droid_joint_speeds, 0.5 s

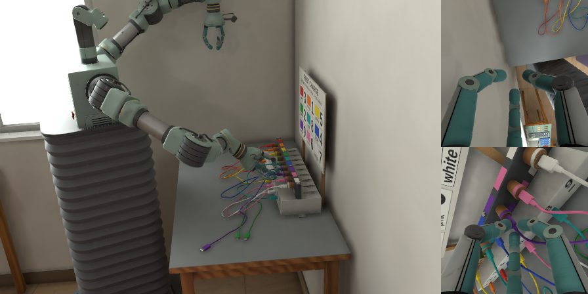R joints 54 51 -81 103 33 -80 -67, 606 -345 113, 73 -25 -63, -59 21 -78, 13, tips 0 -14 147, 13 7 147, -13 7 147. L joints 129 10 -132 43 -84 122 -110, 600 176 528, 0 0 -100, 0 -100 0, 30, tips 0 23 147, 20 -11 147, -20 -11 147. Torso joints 443. Camera -118 -1737 902, 32 86 -39, 93 -37 -7

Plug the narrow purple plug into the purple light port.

[0.00, 0.00, 0.00, 0.00, 0.01, -0.01, -0.01, 1.00, 0.000, 0.022, -0.013, -0.029, -0.016, -0.019, 0.030, -0.016, -0.019, 0.00, 0.00, 0.00, 0.00, 0.00, 0.00, 0.00, 0.79, 0.000, 0.000, 0.000, 0.000, 0.000, 0.000, 0.000, 0.000, 0.000, 0.000]
